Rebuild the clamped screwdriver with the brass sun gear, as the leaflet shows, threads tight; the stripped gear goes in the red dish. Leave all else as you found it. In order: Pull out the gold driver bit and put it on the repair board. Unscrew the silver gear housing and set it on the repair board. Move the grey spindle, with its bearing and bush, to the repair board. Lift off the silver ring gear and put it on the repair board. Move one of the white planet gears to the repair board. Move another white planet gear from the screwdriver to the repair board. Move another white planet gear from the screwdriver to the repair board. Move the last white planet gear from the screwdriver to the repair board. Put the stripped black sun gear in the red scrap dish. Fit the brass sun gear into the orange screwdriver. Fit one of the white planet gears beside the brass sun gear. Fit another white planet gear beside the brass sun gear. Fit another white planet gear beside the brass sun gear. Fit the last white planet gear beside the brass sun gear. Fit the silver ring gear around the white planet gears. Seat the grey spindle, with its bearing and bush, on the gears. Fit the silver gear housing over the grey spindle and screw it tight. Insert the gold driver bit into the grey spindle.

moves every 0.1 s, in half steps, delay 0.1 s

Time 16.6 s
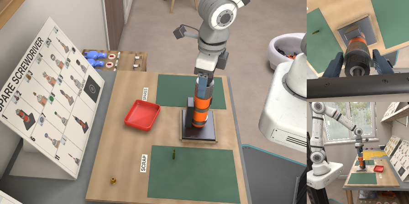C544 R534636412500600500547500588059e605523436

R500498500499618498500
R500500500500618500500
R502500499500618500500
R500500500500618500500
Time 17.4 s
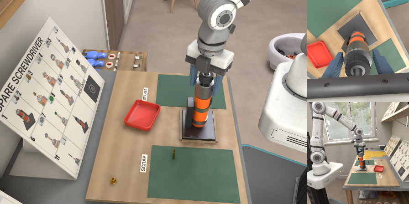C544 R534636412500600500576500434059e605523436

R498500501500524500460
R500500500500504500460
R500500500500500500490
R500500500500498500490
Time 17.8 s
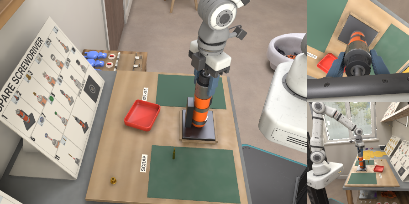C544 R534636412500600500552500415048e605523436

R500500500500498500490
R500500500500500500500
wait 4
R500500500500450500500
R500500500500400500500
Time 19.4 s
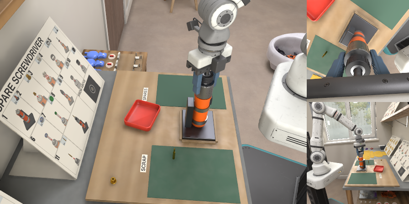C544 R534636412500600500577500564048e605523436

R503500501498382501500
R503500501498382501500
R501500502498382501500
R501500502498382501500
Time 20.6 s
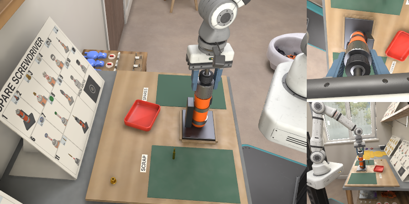C544 R534636412500600500403500477048e606523436

R500500500500382500500
R500500500500382500500
R500500500500382500500
R500500500500390500511
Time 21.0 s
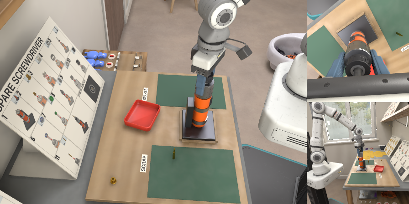C544 R534636412500600500457500410048e606523436

R500500500500430500500
hold
R500500500500496500500
hold
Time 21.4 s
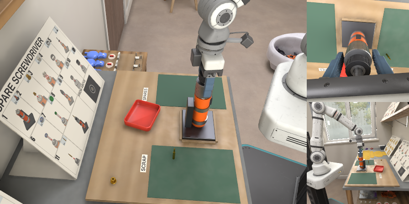C544 R534636412500600500509500400059e605523436

hold
R500500500500550500500
R500498500500600500500
R500498500500618500500
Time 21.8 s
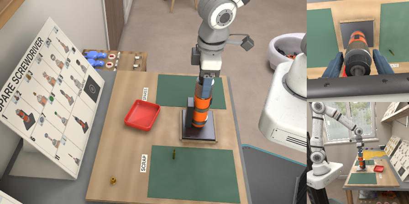C544 R534636412500600500484500401059e605523436

R501500502500618500500
R501500502500618500500
R500500500500618500500
R500500500500618500500
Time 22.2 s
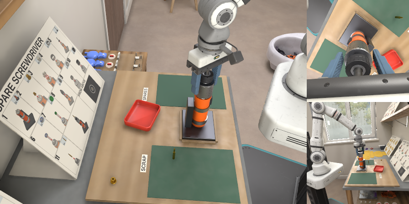C544 R534636412500600500413500451059e606523436

R500500500499618498500
R500500500499618498500
R500500500500618500500
R502500499502618499500
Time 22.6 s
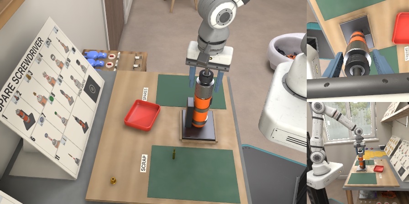C544 R534636412500600500407500538059e606523436

R502498499500618500500
R500500500500618500500
R501500502499618498500
R500500500499618498500
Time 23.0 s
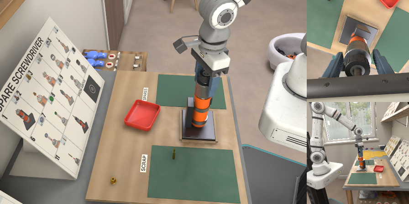C544 R534636412500600500471500596059e606523436

R500500500500618500500
R500500500500618500500
R502498499500618500500
R499498498500618500500
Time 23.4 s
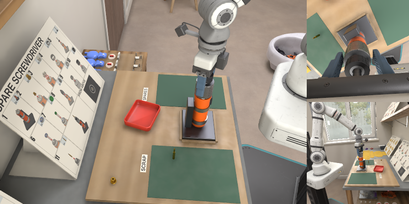C544 R534636412500600500557500582059e606523436

R499500498500618500500
R500500500500618500500
R500500500500618500500
R500500500500618500500
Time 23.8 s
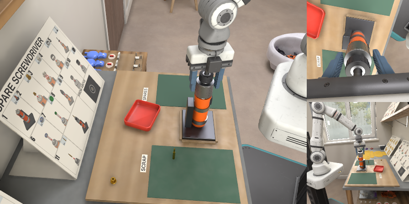C544 R534636412500600500600500507059e606523436

R500500500500618500500
R500500500500618500500
R500500500500610500460
R500500500500568500460
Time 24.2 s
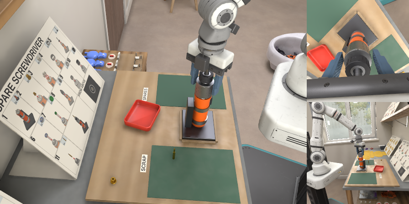C544 R534636412500600500568500427059e606523436

R500500500500524500460
R500498500500504500460
R500498500500498500490
R500498500500498500490
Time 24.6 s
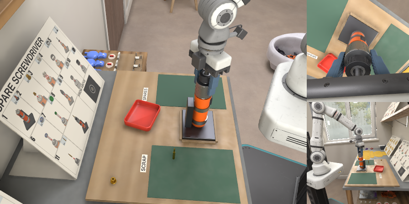C544 R534636412500600500552500415048e606523436

R500498500500500500490
hold
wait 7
R500496500500450500500
R500496500500400500500
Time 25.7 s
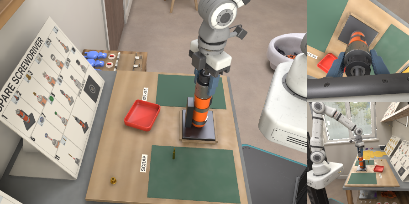C544 R534636412500600500556500417048e606523436

R500496500500384500500
R500496500500382500500
R500496500500382500500
R500496500500382500500
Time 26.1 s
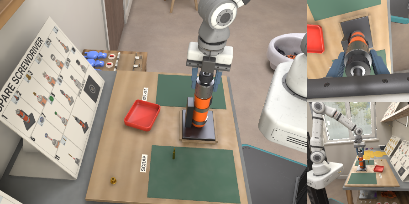C544 R534636412500600500600500491048e606523436

R500496500500382500500
R500496500500382500500
R500496500500382500500
R500496500500382500500
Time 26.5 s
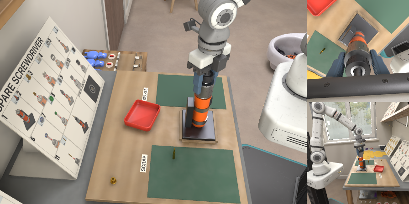C544 R534636412500600500570500572048e606523436

R501496502500382500500
R501496502500382500500
R501496502500382500500
R501496502500382500500
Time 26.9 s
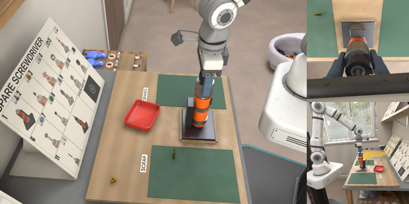C544 R534636412500600500488500599048e606523436

R501496502500382500500
R501496502500382500500
R501496502500382500500
R501496502500382500500
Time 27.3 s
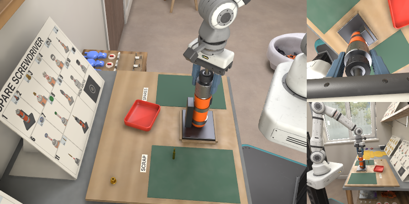C544 R534635412500600500415500552048e606523436

R501496502500382500500
R501496502500382500500
R499496503500382500500
R498496501500382500500
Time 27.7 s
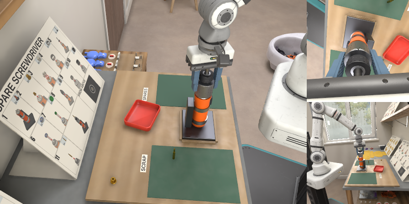C544 R534635412500600500406500466048e606523436

R498496501500382500500
R500496500500382500500
R500496500500382500500
R498496501500390500511
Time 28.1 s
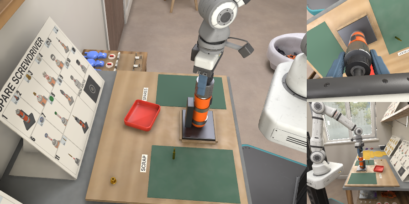C544 R534635412500600500467500406048e606523436

R498496501500430500500
hold
hold
hold
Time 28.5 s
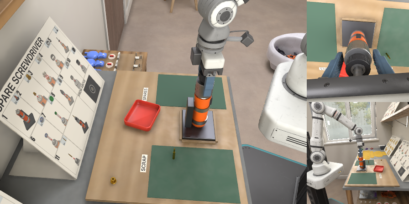C544 R534635412500600500509500400059e606523436

hold
hold
R502502499
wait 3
R500500500500542500500
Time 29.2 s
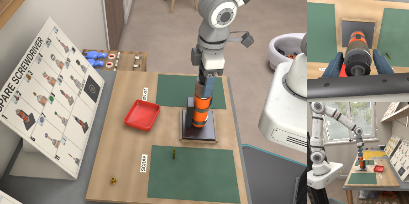C544 R534635412500600500508500400059e606523436

R500500500499586498500
R500500500499602498500
R501500502500602500500
R501500502500602500500
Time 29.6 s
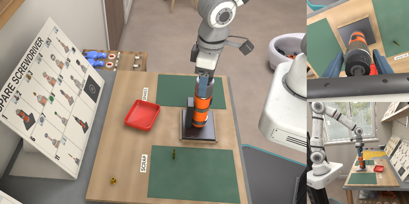C544 R534635412501600500458500409059e606523436

R500500500500604500500
R498500501502604499500
R500500500502602499500
R500500500500602500500
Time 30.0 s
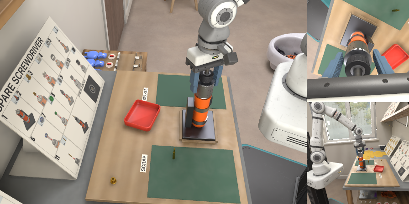C544 R534635412500600500406500465059e606523436

R502500499500596500460
R500498500500560500460
R500498500500522500460
R500500500500504500460
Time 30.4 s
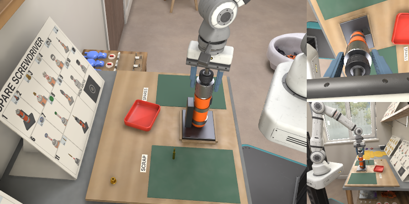C544 R534635412500600500404500528051e606523436

R500500500500498500490
R500500500500498500490
R500500500500500500490
hold
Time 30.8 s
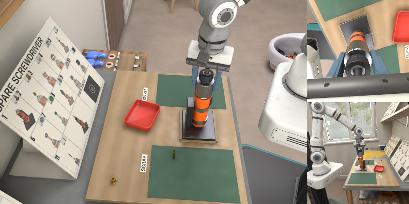C544 R534635412500600500404500529048e606523436

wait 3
R500500500500456500500
R500500500500412500500
R500500500500398500500
R500500500500398500500
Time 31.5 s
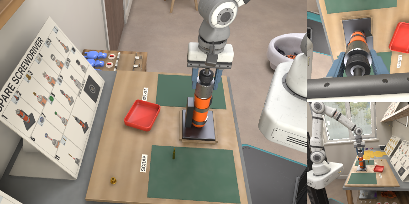C544 R534635412500600500400500497048e606523436

R500500500500398500500
R500500500500396500500
R500500500500396500500
R502500499500396500500
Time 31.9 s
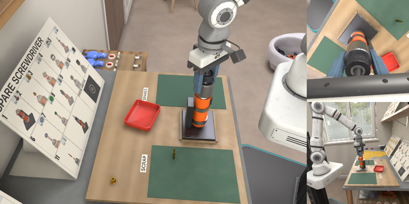C544 R534635412500600500431500428048e606523436

R502500499500398500500
R502500499500404500500
R500500500500440500500
hold
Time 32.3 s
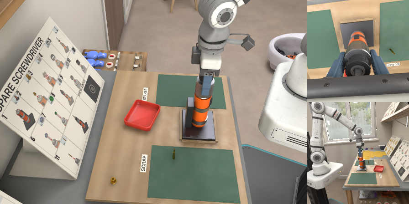C544 R534635412500600500500500400048e606523436

hold
R500500500500500500500
hold
R500498500
R500492500
R500484500
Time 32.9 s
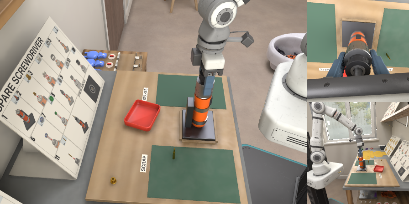C544 R534635412500600500509500400048e606523436

R500472500
R500460500
R500444500
R500434500
